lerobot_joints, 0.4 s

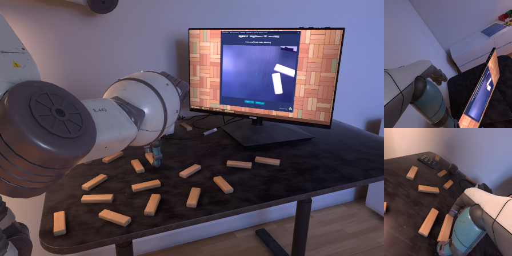R joints 26 41 -46 106 67 -62 -46, 476 -94 36, 0 0 -100, 11 99 0, 45, tips 22 15 153, 21 106 155, 9 56 79. L joints 81 13 -38 83 32 -106 36, 814 32 599, 0 0 -100, -100 0 0, 119, tips 21 14 152, 30 -130 154, 6 -130 154. Torso joints 566. Camera 142 -918 424, 47 82 -32, 86 -50 -1
{"right_j1.pos": 26.4, "right_j2.pos": 40.7, "right_j3.pos": -45.7, "right_j4.pos": 106.0, "right_j5.pos": 67.2, "right_j6.pos": -62.0, "right_j7.pos": -45.8, "right_grip.pos": 38, "right_thumb_x.pos": 21.7, "right_thumb_y.pos": 15.2, "right_thumb_z.pos": 153.2, "right_index_x.pos": 21.4, "right_index_y.pos": 105.7, "right_index_z.pos": 154.7, "right_middle_x.pos": 9.0, "right_middle_y.pos": 56.2, "right_middle_z.pos": 78.8, "left_j1.pos": 81.0, "left_j2.pos": 12.8, "left_j3.pos": -38.0, "left_j4.pos": 83.4, "left_j5.pos": 32.1, "left_j6.pos": -105.8, "left_j7.pos": 36.4, "left_grip.pos": 100, "left_thumb_x.pos": 21.4, "left_thumb_y.pos": 13.5, "left_thumb_z.pos": 151.9, "left_index_x.pos": 29.9, "left_index_y.pos": -129.6, "left_index_z.pos": 153.6, "left_middle_x.pos": 5.8, "left_middle_y.pos": -130.1, "left_middle_z.pos": 154.5, "t1.pos": 566.5}

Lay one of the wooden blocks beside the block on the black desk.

{"right_j1.pos": 26.5, "right_j2.pos": 40.2, "right_j3.pos": -45.9, "right_j4.pos": 105.1, "right_j5.pos": 67.2, "right_j6.pos": -61.8, "right_j7.pos": -46.1, "right_grip.pos": 25, "right_thumb_x.pos": 21.5, "right_thumb_y.pos": 23.7, "right_thumb_z.pos": 152.2, "right_index_x.pos": 22.2, "right_index_y.pos": 96.0, "right_index_z.pos": 154.8, "right_middle_x.pos": 9.0, "right_middle_y.pos": 56.3, "right_middle_z.pos": 78.8, "left_j1.pos": 80.9, "left_j2.pos": 12.8, "left_j3.pos": -38.0, "left_j4.pos": 83.4, "left_j5.pos": 32.1, "left_j6.pos": -105.7, "left_j7.pos": 36.4, "left_grip.pos": 100, "left_thumb_x.pos": 21.3, "left_thumb_y.pos": 13.5, "left_thumb_z.pos": 151.9, "left_index_x.pos": 29.9, "left_index_y.pos": -129.6, "left_index_z.pos": 153.6, "left_middle_x.pos": 5.8, "left_middle_y.pos": -130.1, "left_middle_z.pos": 154.5, "t1.pos": 566.5}
